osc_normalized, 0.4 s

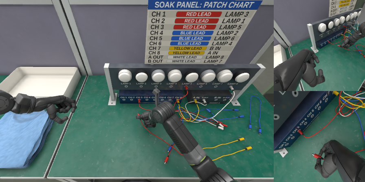R 431 -7 876, 15 81 -57, 34 -59 -74, 1, tips 18 35 106, 19 56 107, 6 45 62, -10 44 55, -22 42 51. L 351 275 1028, -21 -46 -86, -95 32 6, 13, tips 17 -27 106, 18 -66 108, 6 -43 75, -10 -40 66, -22 -39 60. Base. Head 0 47. Camera 70 2 1485, 68 0 -73, 0 -100 0

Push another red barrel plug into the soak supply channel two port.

[0.369, 0.245, -0.114, 0.261, 0.186, -0.480, 1.00, 0.001, 0.037, -0.031, 0.008, -0.037, -0.037, 0.000, -0.001, 0.008, 0.000, 0.000, 0.000, 0.000, 0.000, 0.000, 0.002, 0.000, -0.001, 0.000, 0.000, 0.000, 0.73, 0.000, 0.000, 0.000, 0.000, 0.000, 0.000, 0.000, 0.000, 0.000, 0.000, 0.000, 0.000, 0.000, 0.000, 0.000, 0.000, 0.000, 0.000, 0.000, 0.000]
